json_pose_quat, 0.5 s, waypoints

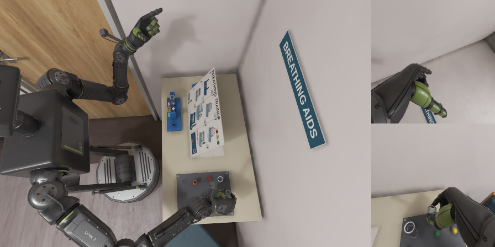R 663 -341 919, 33 41 -85, 78 -63 0, 10, tips 15 30 124, 15 65 125, 7 44 64, -9 41 57, -21 41 52. L 487 265 1367, 52 -64 57, -63 -74 -25, 72, tips 15 12 123, 15 -106 124, 6 -43 75, -10 -40 66, -21 -39 60. Base. Camera 497 -324 1862, 5 36 -93, 98 -21 -3
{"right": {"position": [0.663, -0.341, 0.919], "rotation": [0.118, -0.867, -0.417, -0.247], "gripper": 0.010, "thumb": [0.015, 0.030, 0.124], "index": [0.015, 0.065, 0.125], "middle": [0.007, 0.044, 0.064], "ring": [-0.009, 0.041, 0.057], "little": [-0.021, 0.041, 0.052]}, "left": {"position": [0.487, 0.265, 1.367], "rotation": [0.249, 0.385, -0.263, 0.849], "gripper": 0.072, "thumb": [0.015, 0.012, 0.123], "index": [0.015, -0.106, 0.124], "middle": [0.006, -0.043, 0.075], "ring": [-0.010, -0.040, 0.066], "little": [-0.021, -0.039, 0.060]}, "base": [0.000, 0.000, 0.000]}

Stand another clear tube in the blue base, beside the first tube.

{"right": {"position": [0.640, -0.322, 0.985], "rotation": [0.132, -0.839, -0.468, -0.242], "gripper": 0.000, "thumb": [0.016, 0.043, 0.120], "index": [0.017, 0.053, 0.122], "middle": [0.007, 0.045, 0.062]}, "left": {"position": [0.486, 0.265, 1.367], "rotation": [0.249, 0.385, -0.262, 0.849], "index": [0.016, -0.106, 0.124], "little": [-0.021, -0.039, 0.059]}}
